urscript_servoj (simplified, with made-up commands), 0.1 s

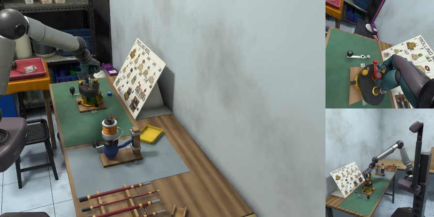R joints -17 25 39 98 0 28 -25, 366 435 142, -1 1 -100, 28 96 1, 11, tips 13 28 125, 17 64 126, 7 44 70, -10 42 62, -22 41 55. Torso joints 575. Base. Camera 639 -1053 794, 5 88 -48, 100 -5 3
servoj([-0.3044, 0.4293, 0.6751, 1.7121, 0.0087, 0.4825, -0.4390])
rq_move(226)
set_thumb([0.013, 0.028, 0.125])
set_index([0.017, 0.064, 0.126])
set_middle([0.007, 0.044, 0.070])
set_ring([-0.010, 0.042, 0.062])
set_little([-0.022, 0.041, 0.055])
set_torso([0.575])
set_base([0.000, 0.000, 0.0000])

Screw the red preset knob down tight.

servoj([-0.3051, 0.4285, 0.6741, 1.7126, 0.0080, 0.4829, -0.4378])
rq_move(255)
set_thumb([0.015, 0.026, 0.124])
set_index([0.015, 0.065, 0.125])
set_middle([0.007, 0.044, 0.069])
